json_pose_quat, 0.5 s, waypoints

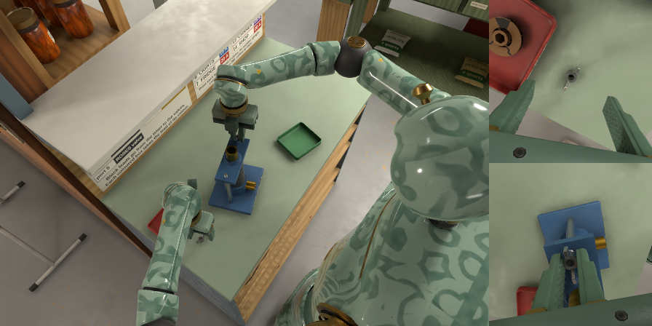R 527 -82 202, 0 0 -100, -91 -42 0, 15. L 466 175 72, 0 0 -100, -91 -42 0, 76. Base. Camera 126 295 942, 38 -37 -85, -76 -65 -5
{"right": {"position": [0.527, -0.082, 0.202], "rotation": [0.001, -0.844, 0.537, 0.002], "gripper": 0.015}, "left": {"position": [0.466, 0.175, 0.072], "rotation": [0.003, -0.843, 0.539, 0.000], "gripper": 0.076}, "base": [0.000, 0.000, 0.000]}

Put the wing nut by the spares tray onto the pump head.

{"right": {"position": [0.527, -0.082, 0.198], "rotation": [0.002, -0.844, 0.537, 0.002], "gripper": 0.000}}
